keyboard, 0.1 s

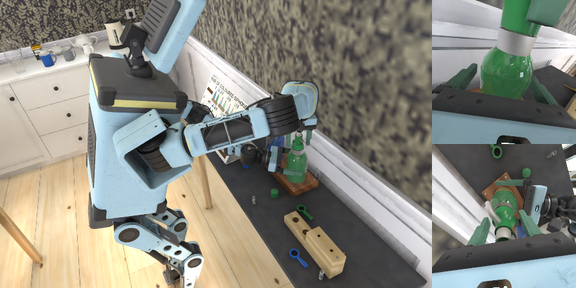R 242 729 917, 0 100 0, -100 0 -2, 63. L 252 832 915, 97 14 -21, -22 2 -98, 110. Base. Camera 941, -7 61 79, 99 11 0

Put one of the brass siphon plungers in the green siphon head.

R> r4 L> a4 r1 w1
